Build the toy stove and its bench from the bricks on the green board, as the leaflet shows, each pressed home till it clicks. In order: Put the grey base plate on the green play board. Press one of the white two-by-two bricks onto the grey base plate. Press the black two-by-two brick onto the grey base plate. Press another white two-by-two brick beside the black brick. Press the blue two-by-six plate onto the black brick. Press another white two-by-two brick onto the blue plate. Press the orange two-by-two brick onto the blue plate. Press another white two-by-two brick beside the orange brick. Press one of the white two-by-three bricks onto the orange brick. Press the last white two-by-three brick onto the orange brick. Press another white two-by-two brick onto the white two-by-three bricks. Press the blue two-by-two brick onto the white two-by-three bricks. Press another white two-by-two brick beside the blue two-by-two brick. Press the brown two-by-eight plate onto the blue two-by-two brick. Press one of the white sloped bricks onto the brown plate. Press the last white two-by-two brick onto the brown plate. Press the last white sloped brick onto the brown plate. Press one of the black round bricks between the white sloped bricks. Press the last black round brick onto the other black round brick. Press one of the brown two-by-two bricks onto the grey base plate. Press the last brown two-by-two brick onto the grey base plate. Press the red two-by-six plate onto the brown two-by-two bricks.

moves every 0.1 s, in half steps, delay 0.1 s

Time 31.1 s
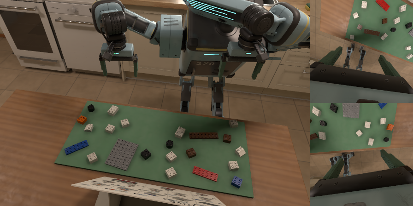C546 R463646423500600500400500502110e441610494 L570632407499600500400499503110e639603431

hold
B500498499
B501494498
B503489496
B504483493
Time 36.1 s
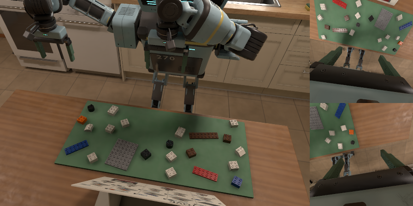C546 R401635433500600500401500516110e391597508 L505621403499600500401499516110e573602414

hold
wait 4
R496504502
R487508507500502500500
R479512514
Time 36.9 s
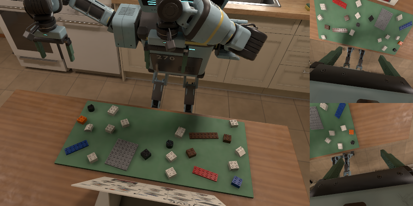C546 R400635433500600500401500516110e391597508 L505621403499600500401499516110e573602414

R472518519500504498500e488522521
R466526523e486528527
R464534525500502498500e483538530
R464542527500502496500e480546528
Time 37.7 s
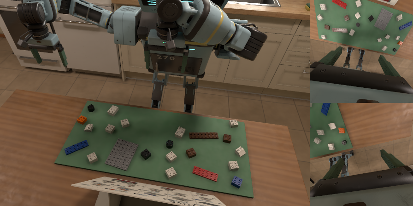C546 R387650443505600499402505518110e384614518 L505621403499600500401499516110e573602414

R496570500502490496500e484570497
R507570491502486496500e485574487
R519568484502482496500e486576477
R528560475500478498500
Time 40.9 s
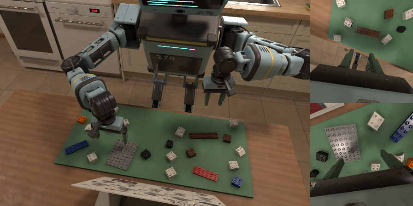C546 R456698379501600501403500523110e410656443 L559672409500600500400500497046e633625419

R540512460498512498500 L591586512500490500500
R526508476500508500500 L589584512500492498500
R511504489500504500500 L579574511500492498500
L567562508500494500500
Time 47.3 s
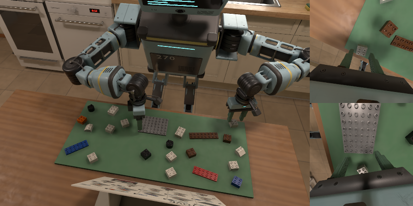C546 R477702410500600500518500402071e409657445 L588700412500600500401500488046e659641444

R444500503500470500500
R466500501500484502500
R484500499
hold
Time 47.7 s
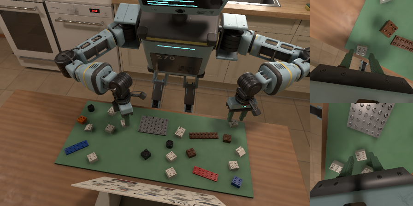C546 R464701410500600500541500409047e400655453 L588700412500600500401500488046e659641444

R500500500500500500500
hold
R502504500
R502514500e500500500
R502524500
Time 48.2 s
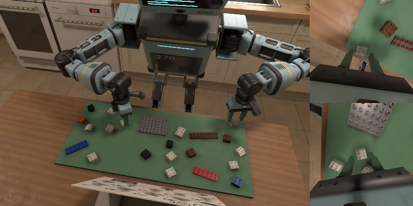C546 R464702410500600500541500409047e400655453 L588700412500600500401500488046e658641444

R500524500
R500520500502500498500
hold
R500502500500500500500
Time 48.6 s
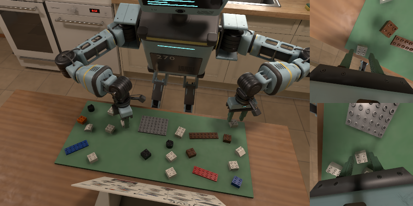C546 R464706410500600500541500409047e400657454 L588700412500600500401500488046e658641444

R500500500500500500469
hold
hold
hold
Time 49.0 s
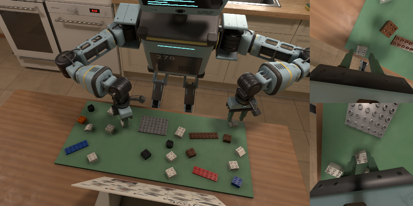C546 R464707410501600500541500409031e400657454 L588700412500600500401500488046e658641444

hold
hold
R502490500500504500500
R508480499500512500500
R532474495500526500500
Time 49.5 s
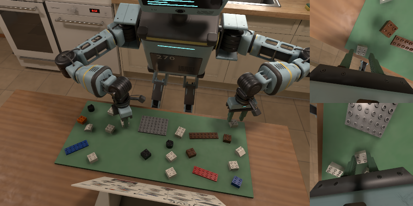C546 R464705410501600500539500408031e400657454 L588700412500600500401500488046e658641444

R557472491500540500500
R585476486500556500500
R601482485500566500500
R581494488500550500500e562500452
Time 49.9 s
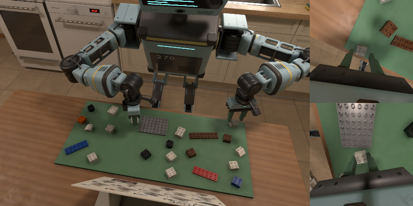C546 R479700408501600500505500400031e408656445 L588700412500600500401500488046e658641444

R549506491500528500500
R522512496500512498500
R506516499500504498500
R500512500
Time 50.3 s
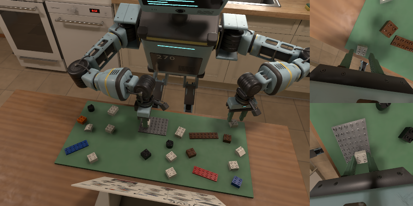C546 R488701406501600500486500401031e418657438 L588700412500600500401500488046e658641444

hold
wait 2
R498502502
R498506502
R500508500
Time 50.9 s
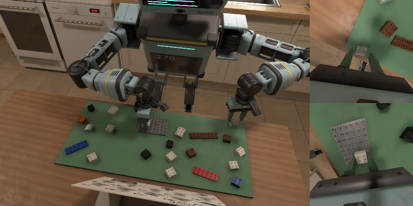C546 R488702406501600500485500401031e418658438 L588700412500600500401500488046e658641444

R500508500
R500508500
R500508500
R500512500
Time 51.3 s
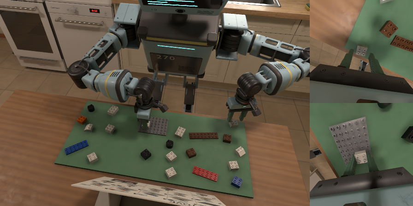C546 R488704406501600500485500401031e418659439 L588700412500600500401500488046e658641444

R500518500
R500526500
R500526500
R500516500
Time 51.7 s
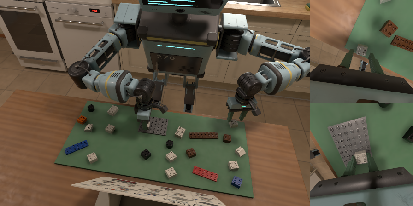C546 R488705406501600500485500401031e418659439 L588700412500600500401500488046e658641444

R500506500
R500502500
hold
hold
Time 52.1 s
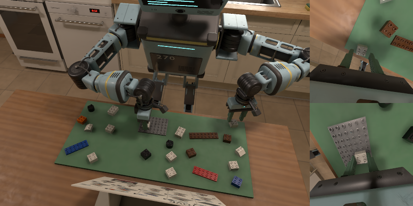C546 R488705406501600500485500401031e418660439 L588700412500600500401500488046e658641444

hold
R500502500500500502516
hold
hold
hold
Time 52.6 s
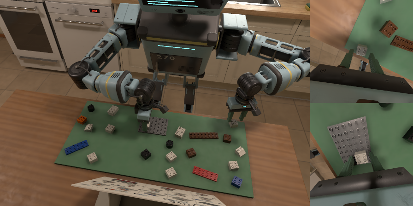C546 R488706406500600500485500401047e418660439 L588700412500600500401500488046e658641444

R500498500
R500486500
R502476498
R501474486500506500500
R501478470500514500500
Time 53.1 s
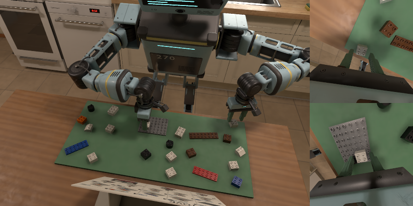C546 R488703406500600500485500401047e418658438 L588700412500600500401500488046e658641444

R502484440500530500500
R504492413500546500500
R503502401500556500500e546488474
R503506401500558500500e552488473
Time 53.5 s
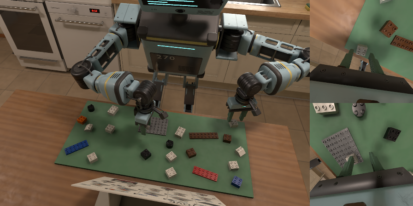C546 R489699394500600500464500407047e424656434 L588700412500600500401500488046e658641444

R502508411500550500500e550492477
R503508425500542500500
R503508445498528500500
R501504464498516500500
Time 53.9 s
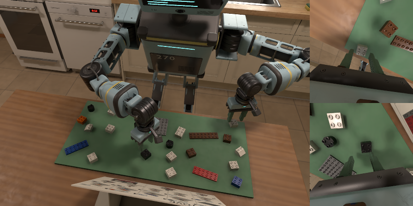C546 R489701375500600501432501427047e435654429 L588700412500600500401500488046e658642444

R501502484498508500500
hold
hold
hold
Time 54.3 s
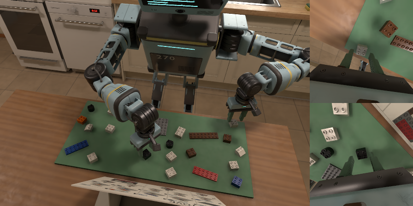C546 R490701370500600500426500432047e439654428 L588700412500600500401500488046e658641444

R498512498
R498524498
R500528498
R502522500
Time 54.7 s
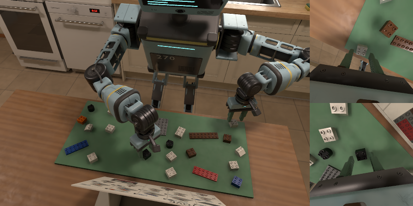C546 R489704370500600500426500432047e439655428 L588700412500600500401500488046e658641444

R502512500
R500504500
hold
R498500500500500500469
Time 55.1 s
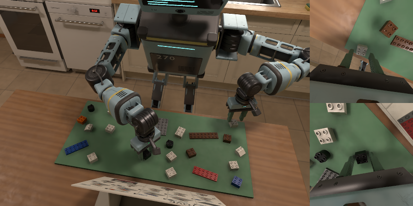C546 R490707370500600500427500432047e439657428 L588700412500600500401500488046e658641444

R500500500
hold
hold
hold
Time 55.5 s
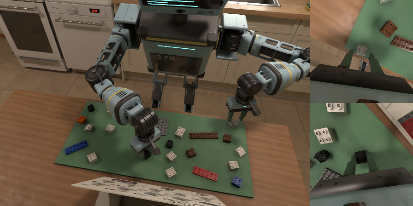C546 R490707370500600500427500432031e439657428 L588700412500600500401500488046e658641444

hold
R500492502500496500500
R501482508500490500500
R505476530500482500500
R511476555500470500500
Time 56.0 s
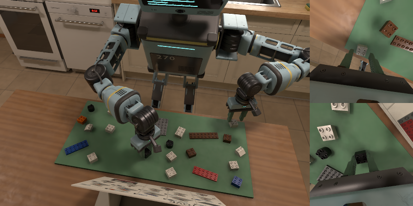C546 R490704371500600500430500428031e438656428 L588700412500600500401500488046e658641444

R518478581500454500500e459494514
R521480598502444500500
R522486608502440500500
R522494606502444500500
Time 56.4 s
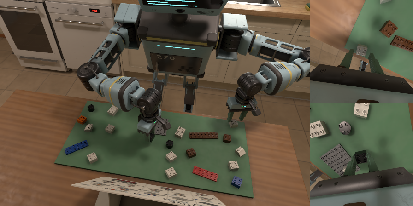C546 R494700390500600499460499408031e430655431 L588700412500600500401500488046e658641444

R517502579502460500500
R511510549502478500500
R506516524502490500500
R503516506
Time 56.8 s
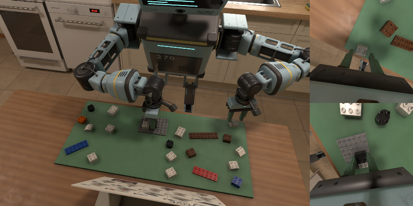C546 R497701405500600500485500401031e426657434 L588700412500600500401500488046e658641444

R500510500
hold
hold
R498504500
R494506501
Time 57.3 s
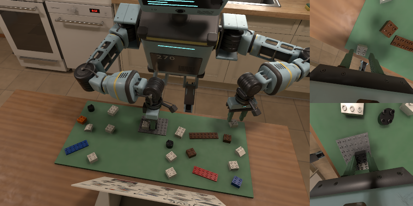C546 R497702405500600500485500401031e426659434 L588700412500600500401500488046e658641444

R494508503
R498508500
R500508500 L500504498
R500508500 L502508498
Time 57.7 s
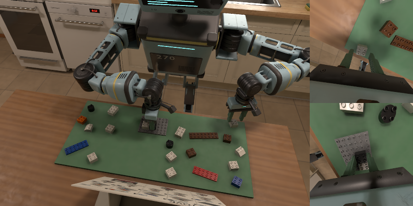C546 R496704405500600500485500401031e425659435 L588700412500600500401500488046e658641444

R500512500 L502512498
R500518500 L500516498
R500526500 L500518498
R498526500 L500518498
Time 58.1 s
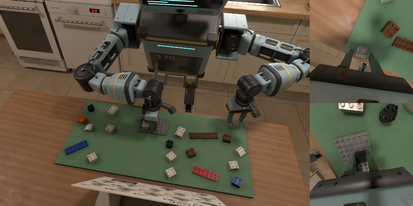C546 R496705405500600500485500401031e425660435 L588702412500600500401500488046e658642444

R498516500e498500500 L500516498
R498506500 L500514498
R498504500
R500502500
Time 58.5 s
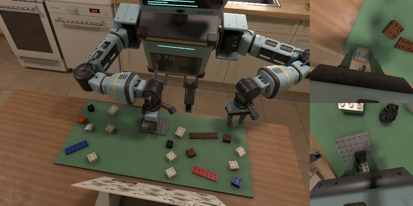C546 R496705405501600500485500401031e424659435 L588706412500600500401500488046e658644443

L500500500500502502470
hold
L500500500500500500500
hold
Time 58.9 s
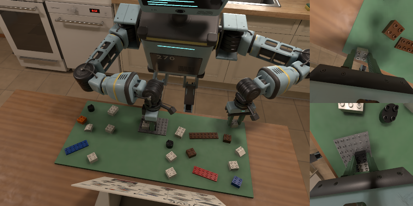C546 R496705405501600500485500401031e425659435 L588706412499600500401499489031e658644444

hold
hold
R500502500500500500516 L498490498500496500500
L492480499500490500500
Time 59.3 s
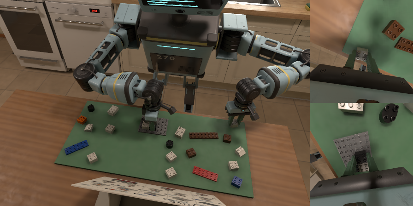C546 R496705405501600500485500401031e425659435 L588706412499600500401500488031e658644444

L466472497500482500500
R500498500 L437470494500474500500
R498486498 L407476489500462500500e432488414
R494472497 L382482487500450500500
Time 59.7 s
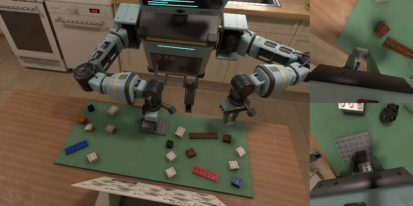C546 R496705405500600500485500401047e424660435 L578700411499600500404499472031e654643437

R477470492500496500500 L374488488500444500500
R457474486500490500484 L373494490500442500500
R425482475500484500500 L370496488500440500500e379498425
R399492467500478500500 L372498488498440500500e376494439
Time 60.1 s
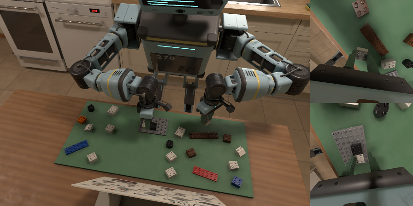C546 R489699403500600500490500400031e421656436 L551698408500600501424501435031e631642416

R386498462500472500500 L372498488498440500500e379498453
R386502460500470500500 L372500488498440500500e378502465
R388506460500470502500 L374504488498444502500e379502477
R388508462500470502500 L380508489500450502500
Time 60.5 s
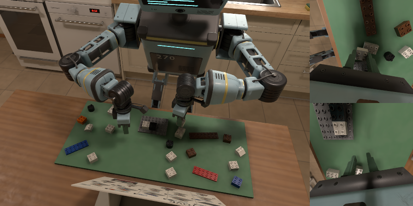C546 R464699394501600500511500401031e408653445 L522697406500600501461501408031e603641405

R388504462500468500500 L405510489500464500500
R388504462500468500500 L435514492498478500500
R388504462498470502500 L469514495498490502500
R390504462498472502500 L492514499
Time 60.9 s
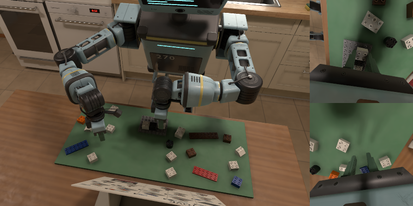C546 R439700386500600501534501406031e401652451 L504700404500600501484501401031e582642403

R400504465500476500500
R417504472500480500500 L502504500
R442504479498486500500
R465502487498492502500
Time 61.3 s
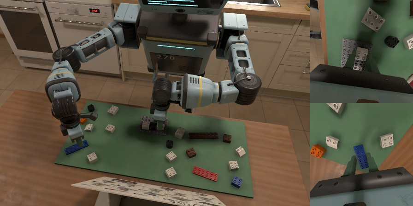C546 R419701379500600501549501413031e399651453 L504701404500600501484501401031e581644403

R483500494
hold
R500500500500500500500
hold
L500500500500498500500
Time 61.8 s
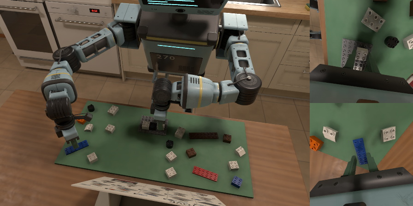C546 R416701378500600500551500414031e399651453 L504701404500600501484501401031e581644403

L496504500
L492508501
L494508501
L498508500
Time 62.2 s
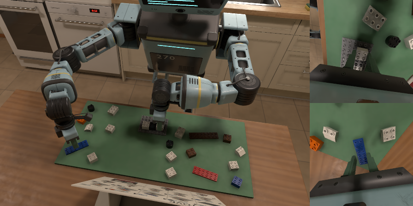C546 R416701378500600500551500414031e399651453 L503702404500600501485501401031e580644403

L498508500
L498508500
R500504500e498494500 L500512500
R502508500 L500518500
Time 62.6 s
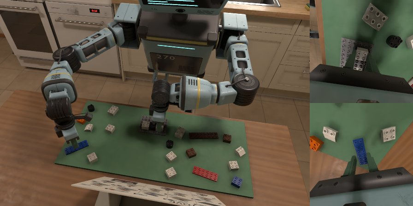C546 R416701378500600500551500414031e399651453 L502704404500600501485501401031e580645403

R502514500 L500524500
R500516498 L500526500
R500520498 L500516500
R500520498 L500504500
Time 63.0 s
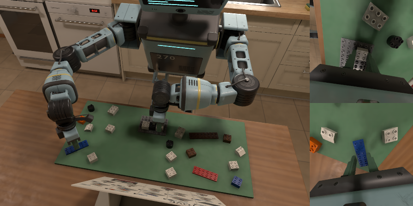C546 R416704378500600500551500414031e399651453 L502705404499600501485500401031e580646403

R500518498 L500502500
R500512500
R500506500
hold
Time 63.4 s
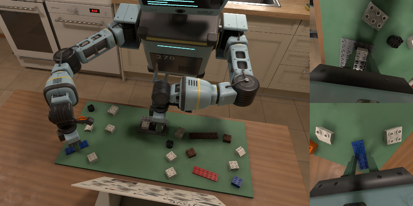C546 R416707378500600500551500414031e399652453 L502705404499600501485501401031e580646403

hold
R500502500500500500479
hold
hold
hold
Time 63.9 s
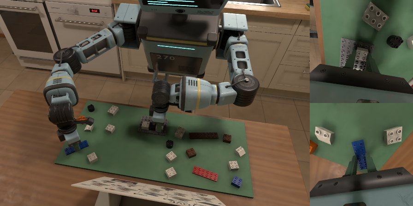C546 R416708378500600500551500414025e400653453 L502705404499600501485500401031e580646403

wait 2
R502494502500502500500 L502502500500500500516
R508486503500504500500
R537478511500510500500
R568474522500516500500 L500500500
R595474531500522500500 L500490500
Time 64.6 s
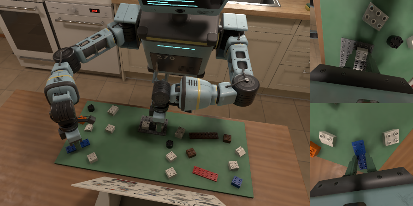C546 R417706378500600500549500413025e399652453 L502705404499600501485500401031e580646403

R610478538500526498500e507494489 L504478498
R618484541502528498500 L523472486500498500500
R620484541502532500500 L546476472500496500500
R620486539502532500500 L572486455500494500500
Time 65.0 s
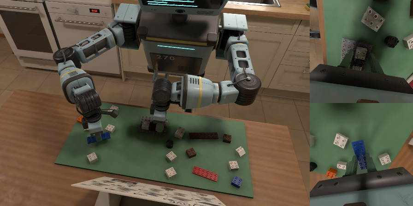C546 R439701386500600500533500406025e401651452 L503702403499600501485501401047e582644403

R620486539500532500500 L593492441500492500500
R616488539500532500500 L601496436500490500500e591490510
R618488541502530500500 L603498436500490500500
R620490541502528498500e560500454 L603500436500490500500
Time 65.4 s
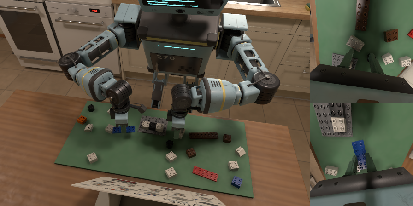C546 R468697396499600500507500400025e409653444 L523698391499600500491500400047e600642404

R614494538500526498500 L603502436500488498500
R589500530500520500500 L604504434500488498500
R558508521500512500500 L600504434500490500500
R529512509 L601506436500490500500
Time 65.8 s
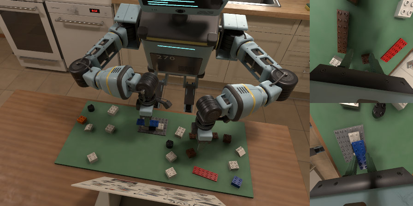C546 R492696404499600500488500401025e422654435 L546699377499600500499500400047e616642408

R510512503 L599506439500490500500
R500508500 L589504446500492500500e534496517
R498504500500502500500 L576504453500492498500
L553502465
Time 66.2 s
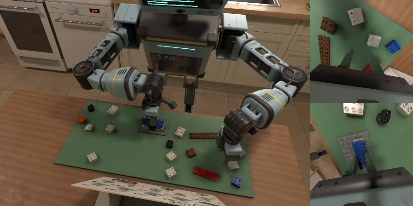C546 R496698405500600500486500401025e425655434 L565700364498600501506501400047e626643413

L532504479500498500500
L517502490
L506500497
hold
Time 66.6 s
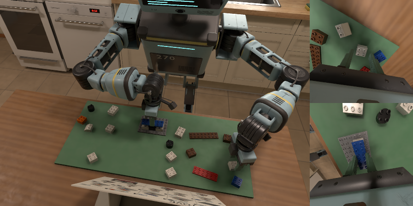C546 R496698405500600500485500401025e425655434 L575700358499600501509501400047e628643414

hold
hold
hold
R500504498
R500508498
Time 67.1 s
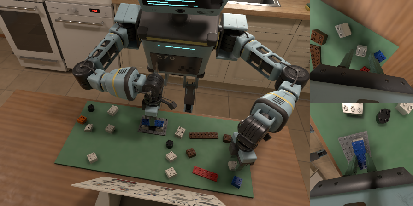C546 R496698405500600500485500401025e425655434 L575700358499600500509501400047e628643414

R502510500
R502508502
R500506502 L500504500498498500500
R500508500 L502508500
